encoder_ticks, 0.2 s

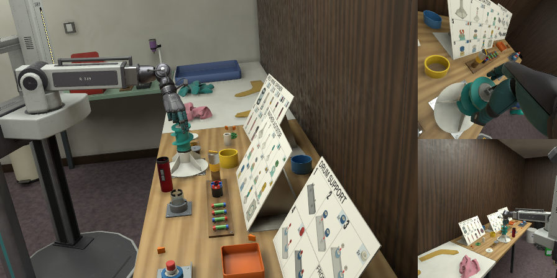R joints -23 85 31 -36 -76 79, 602 125 953, 0 1 -100, 64 -77 0, 93, tips 15 -7 122, 24 101 120, 6 103 123, -8 29 71, -18 31 63. Torso joints 696. Base. Camera 1333 -1405 1555, -35 86 -37, 94 33 -10
1789,3019,31,1638,1187,2948,93,15,-7,122,24,101,120,6,103,123,-8,29,71,-18,31,63,696,0,0,2048

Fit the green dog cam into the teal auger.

1788,3039,30,1641,1172,2933,92,15,-6,121,24,100,121,6,102,123,-8,31,76,-18,32,70,696,0,0,2048
